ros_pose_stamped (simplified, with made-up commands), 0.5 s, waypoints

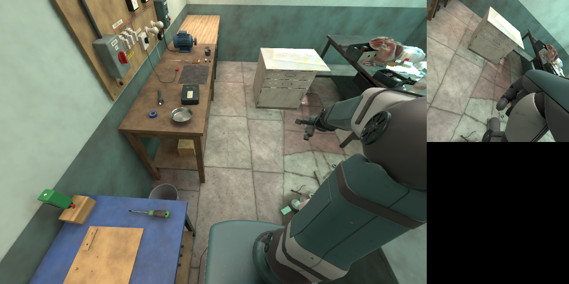R 525 -188 265, -1 -2 -100, 93 -38 0, 7, tips 18 31 107, 18 63 108, 7 43 74. Base. Camera 17 180 805, 62 6 -78, 9 -100 0
pose: {position: {x: 0.5249, y: -0.1881, z: 0.2655}, orientation: {x: 0.830, y: 0.557, z: -0.008, w: 0.005}}
gripper: {position: 0.0067}
thumb: {thumb_x: 0.0175, thumb_y: 0.0312, thumb_z: 0.1066}
index: {index_x: 0.0177, index_y: 0.0626, index_z: 0.1080}
middle: {middle_x: 0.0067, middle_y: 0.0433, middle_z: 0.0737}
base: {forward: 0.0000, left: 0.0000, turn_left: 0.000}

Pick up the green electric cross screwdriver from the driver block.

pose: {position: {x: 0.5243, y: -0.1875, z: 0.2661}, orientation: {x: 0.830, y: 0.557, z: -0.008, w: 0.006}}
thumb: {thumb_x: 0.0174, thumb_y: 0.0305, thumb_z: 0.1066}
index: {index_x: 0.0177, index_y: 0.0623, index_z: 0.1079}
middle: {middle_x: 0.0067, middle_y: 0.0434, middle_z: 0.0739}
base: {forward: 0.0009, left: 0.0000, turn_left: 0.063}
